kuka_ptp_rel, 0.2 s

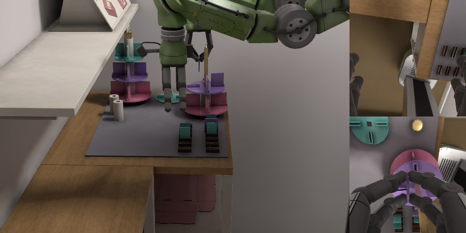R joints 3 -22 74 55 131 136 -66, 472 -203 195, -2 5 -100, -97 -23 0, 0, tips 18 -7 146, 18 7 146, -18 7 146, -18 -7 146. L joints 17 -32 83 59 123 144 -146, 431 300 232, 0 0 -100, 30 -95 0, 126, tips 18 74 147, 18 -74 147, -18 -74 147, -18 74 147. Torso joints 843. Base. Camera 88 1607 721, 23 -90 -37, -97 -25 -1

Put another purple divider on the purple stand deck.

R: PTP_REL {A1 -0.87, A2 -2.86, A3 -1.47, A4 2.76, A5 1.51, A6 -2.64, A7 -0.17}
L: PTP_REL {A1 -0.12, A2 0.41, A3 -0.20, A4 -0.30, A5 -0.01, A6 -0.04, A7 0.14}
